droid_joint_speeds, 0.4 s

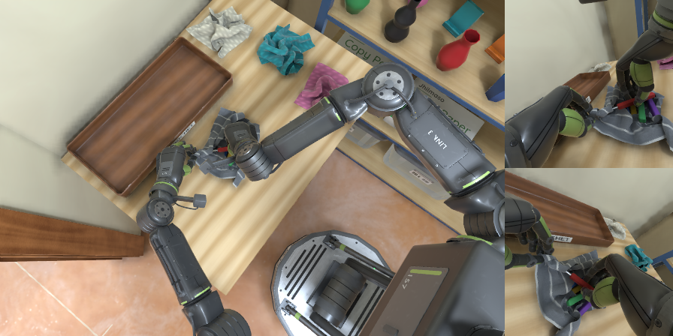R joints 94 20 -112 87 -123 79 -62, 582 -110 39, 6 7 -100, 76 -64 0, 9, tips 16 38 123, 21 61 125, 4 61 124, -13 59 121, -27 60 109. L joints 59 9 -45 48 88 -49 -34, 652 -25 47, 0 -49 -87, -67 65 -37, 0, tips 16 -44 122, 21 -57 125, 4 -54 124, -12 -52 122, -27 -54 109. Torso joints 381. Base. Camera 375 97 933, 14 -21 -97, -81 -59 1

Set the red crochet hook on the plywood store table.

[0.02, 0.07, -0.01, 0.10, -0.01, 0.02, 0.03, 1.00, 0.000, 0.000, 0.000, 0.000, -0.003, -0.001, 0.000, 0.000, 0.000, 0.000, 0.000, 0.000, 0.000, 0.000, 0.000, 0.00, 0.00, 0.00, 0.00, 0.00, 0.00, 0.00, 1.00, 0.000, 0.000, 0.000, 0.000, 0.000, 0.000, 0.000, 0.000, 0.000, 0.000, 0.000, 0.000, 0.000, 0.000, 0.000, 0.000, 0.000, 0.000, 0.000]
